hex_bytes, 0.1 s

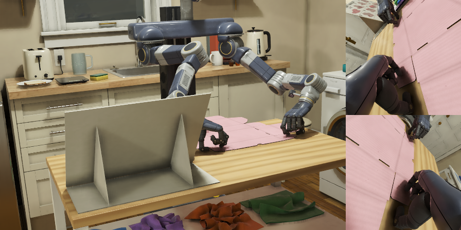R 131 494 1479, 15 98 -11, 97 -13 22, 23, tips 17 20 106, 17 73 108, 6 44 74, -10 41 66, -22 39 60. L 451 494 1608, -3 98 -18, 85 13 52, 24, tips 16 -19 107, 17 -73 108, 6 -44 74, -10 -40 66, -21 -39 59. Base. Camera 494, -1 23 97, 100 5 0

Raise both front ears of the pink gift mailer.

81184A808800800800C008008008008008008008008008008008008008008008008187BC8057D77FC805BFF8007EF7FC800800800800800800800800800800800800800800800
